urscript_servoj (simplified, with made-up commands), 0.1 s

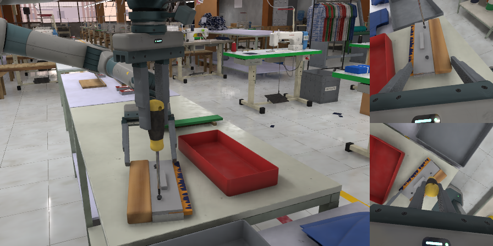R joints 112 64 -104 114 -79 91 -65, 523 -379 198, 0 0 -100, -91 -41 0, 31. L joints 73 14 -91 89 -77 42 -41, 551 -202 36, -15 -75 -64, -98 20 -1, 111. Torso joints 707. Base. Camera 384 -969 389, 31 90 -31, 94 -33 -2
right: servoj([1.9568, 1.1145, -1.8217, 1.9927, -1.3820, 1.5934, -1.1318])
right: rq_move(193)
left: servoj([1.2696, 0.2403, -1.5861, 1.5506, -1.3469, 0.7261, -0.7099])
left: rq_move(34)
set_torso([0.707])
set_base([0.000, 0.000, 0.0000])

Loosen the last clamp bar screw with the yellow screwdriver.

right: servoj([1.9832, 1.1037, -1.8601, 1.9815, -1.3718, 1.5742, -0.4936])
right: rq_move(255)
left: servoj([1.2696, 0.2398, -1.5861, 1.5497, -1.3462, 0.7263, -0.7088])
left: rq_move(42)
